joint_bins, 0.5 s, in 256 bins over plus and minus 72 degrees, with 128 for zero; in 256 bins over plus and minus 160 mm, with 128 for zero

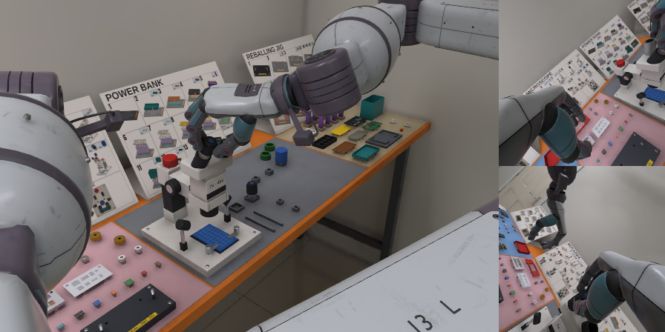R joints 120 20 -95 125 21 -87 76, 657 165 276, 54 -2 -84, 74 48 47, 19, tips 22 39 153, 30 77 154, 6 79 155. L joints 97 75 -64 107 79 -60 12, 726 419 224, 0 0 -100, -94 33 0, 42, tips 21 -27 153, 30 -89 155, 6 -89 154. Torso joints 407. Base. Camera 129 645 608, 59 -66 -47, -75 -66 -2

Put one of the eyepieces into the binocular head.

127 128 126 127 126 130 128 7 128 128 128 128 128 128 128 128 128 128 128 128 128 128 128 128 90 128 128 128 128 128 128 128 128 128 128 128 128 128
